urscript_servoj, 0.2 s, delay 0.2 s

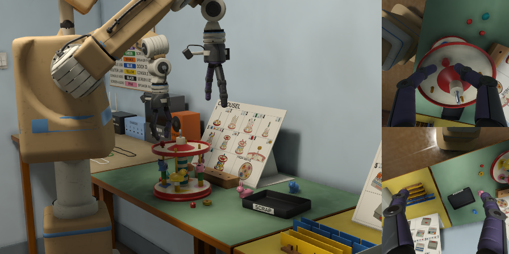R joints 131 8 -107 85 -84 41 73, 389 -128 1160, 0 0 -100, 0 100 0, 126, tips 0 -74 146, 0 74 147. L joints 117 45 -119 126 -71 9 29, 320 297 986, 0 0 -100, 75 66 0, 30, tips 0 23 146, 0 -23 147. Torso joints 549. Base. Camera -28 -1507 1356, 24 95 -18, 97 -25 -3
servoj([2.2935, 0.1374, -1.8685, 1.4828, -1.4662, 0.7134, 1.2751]) # right
rq_move(0) # right
set_thumb([0.000, -0.074, 0.146]) # right
set_index([0.000, 0.074, 0.147]) # right
servoj([2.0474, 0.7855, -2.0826, 2.2025, -1.2448, 0.1598, 0.5105]) # left
rq_move(194) # left
set_thumb([0.000, 0.023, 0.146]) # left
set_index([0.000, -0.023, 0.147]) # left
set_torso([0.549])
set_base([0.000, 0.000, 0.0000])

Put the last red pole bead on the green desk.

servoj([2.2936, 0.1383, -1.8677, 1.4843, -1.4663, 0.7132, 1.2762]) # right
servoj([1.9830, 0.7819, -2.1004, 2.1889, -1.2159, 0.0900, 0.4923]) # left
rq_move(195) # left
